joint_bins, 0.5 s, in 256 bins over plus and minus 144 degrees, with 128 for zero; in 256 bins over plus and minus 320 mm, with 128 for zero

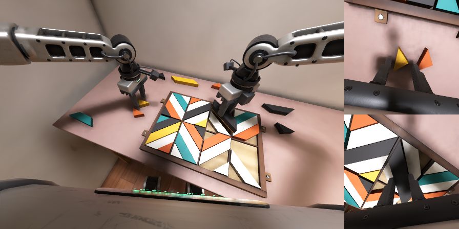R joints 114 43 -124 115 -76 68 34, 381 -175 71, -7 2 -100, 48 -88 -6, 30. L joints 96 41 -108 101 -88 75 -49, 444 170 43, 0 0 -100, -94 33 0, 45. Torso joints 352. Base. Head 4 55. Camera 112 5 414, 57 4 -82, 7 -100 0

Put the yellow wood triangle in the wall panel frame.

128 128 128 128 128 128 128 0 128 128 128 128 128 128 128 103 128 128 128 128 128 128
